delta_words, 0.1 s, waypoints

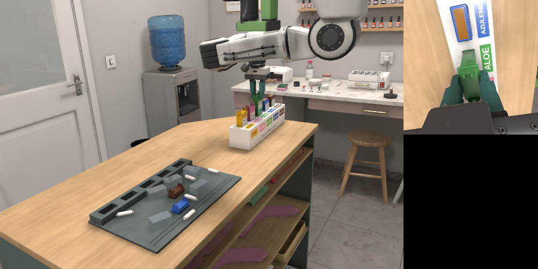R 215 360 1401, 1 100 1, 85 0 -53, 28. Base. Camera 531, -2 35 94, 100 6 0

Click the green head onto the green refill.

R down 40 tipaway 0 close 28 B500500500
